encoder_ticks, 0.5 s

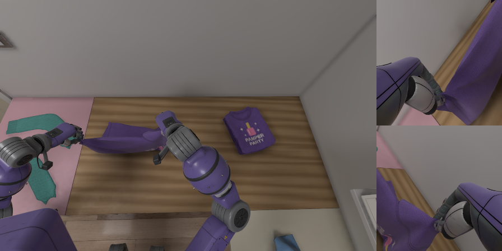R joints 123 45 -45 97 72 -90 14, 597 -191 287, 21 0 -98, 87 47 18, 0, tips 15 48 121, 20 60 126, 4 57 125, -12 51 122. L joints 106 43 -38 104 64 -89 16, 599 174 193, 15 0 -99, -87 47 -13, 0, tips 16 -47 121, 17 -59 125, 4 -54 124, -12 -52 122. Torso joints 282. Base. Camera 299 -247 903, 46 -3 -89, -2 -100 3
3451,2564,1539,3153,2872,1022,2209,0,15,48,121,20,60,126,4,57,125,-12,51,122,3254,2540,1613,3232,2775,1039,2225,0,16,-47,121,17,-59,125,4,-54,124,-12,-52,122,282,0,0,2048

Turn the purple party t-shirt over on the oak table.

3473,2531,1510,3048,2859,1057,2146,0,19,70,109,20,37,116,5,47,120,-12,52,122,3288,2496,1580,3135,2755,1071,2184,0,20,-69,109,19,-38,116,5,-48,121,-12,-52,122,281,-33,8,2047
